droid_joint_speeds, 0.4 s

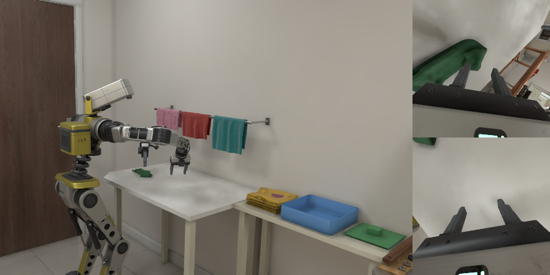R joints 102 74 -117 107 105 -54 -41, 428 -293 94, 17 39 -91, 91 -42 0, 71. L joints 66 33 -75 81 113 -80 8, 431 59 83, -36 -58 -73, -39 -62 68, 48. Torso joints 398. Base. Camera -915 -1939 649, 68 72 -16, 73 -68 4

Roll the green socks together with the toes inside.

[0.00, 0.00, 0.00, 0.00, 0.00, 0.00, 0.00, 0.36, 0.26, -0.09, -0.24, 0.37, -0.54, 0.02, 0.56, 0.35, 0.000, 0.000, 0.000, 0.000]
